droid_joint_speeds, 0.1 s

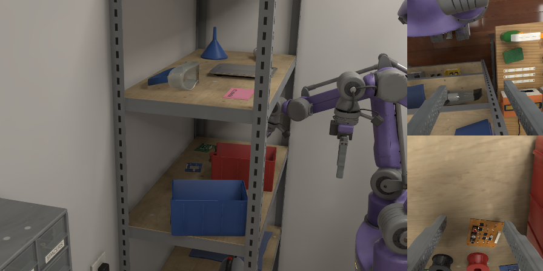R joints 20 7 111 6 65 -10, 484 -340 48, 34 -5 -94, 19 98 1, 80. L joints 7 -40 59 1 84 -7, 157 193 256, 0 0 -100, 0 100 0, 80. Torso joints 316. Camera 205 1534 796, 24 -91 -33, -96 -26 2

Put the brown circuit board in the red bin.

[-0.17, 0.44, -0.11, -0.15, -0.05, 0.31, 0.00, 0.13, -0.03, -0.04, 0.01, 0.00, -0.13, 0.00, 0.000]
